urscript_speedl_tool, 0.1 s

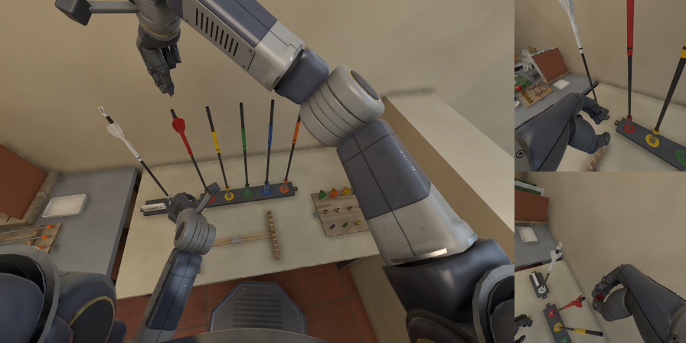R -203 240 411, 1 100 -1, -62 2 78, 0, tips 15 38 124, 24 53 126, 6 54 125, -10 43 56, -22 42 51. L -200 573 287, 12 89 45, 88 11 -46, 22, tips 16 -28 125, 24 -66 125, 7 -65 126, -10 -40 66, -21 -39 60. Base. Camera 790, 0 81 59, 100 0 0

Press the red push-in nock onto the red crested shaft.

speedl(in_tool([0.004, 0.023, 0.027, 0.00, 0.00, 0.00]), a=5) # right
rq_move(255) # right
set_thumb([0.000, 0.000, 0.000]) # right
set_index([0.000, 0.000, 0.000]) # right
set_middle([0.000, 0.000, 0.000]) # right
set_ring([0.000, 0.000, 0.000]) # right
set_little([0.000, 0.000, 0.000]) # right
speedl(in_tool([0.000, 0.000, 0.000, 0.00, 0.00, 0.00]), a=5) # left
rq_move(194) # left
set_thumb([0.000, 0.000, 0.000]) # left
set_index([0.000, 0.000, 0.000]) # left
set_middle([0.000, 0.000, 0.000]) # left
set_ring([0.000, 0.000, 0.000]) # left
set_little([0.000, 0.000, 0.000]) # left
set_base([0.000, 0.000, 0.00])
